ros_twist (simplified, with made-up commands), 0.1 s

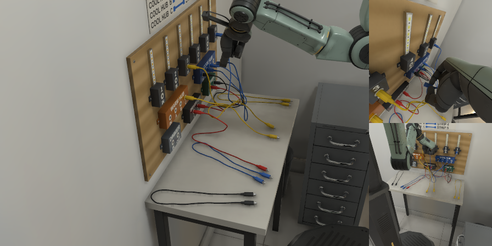R 503 152 272, 20 17 -97, 50 -86 -4, 0, tips 21 45 129, 24 68 132, 8 54 76, -14 52 67. Base. Camera -223 1052 780, 61 -59 -53, -72 -69 -6

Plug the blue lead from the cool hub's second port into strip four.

twist: {linear: {x: 0.119, y: -0.002, z: 0.038}, angular: {x: -0.05, y: -0.10, z: -0.48}}
gripper: {position: 0.000}
thumb: {thumb_x: 0.000, thumb_y: 0.000, thumb_z: 0.000}
index: {index_x: 0.000, index_y: 0.000, index_z: 0.000}
middle: {middle_x: 0.000, middle_y: 0.000, middle_z: 0.000}
ring: {ring_x: 0.000, ring_y: 0.000, ring_z: 0.000}
cmd_vel: {linear: {x: 0.000, y: 0.000}, angular: {z: 0.00}}
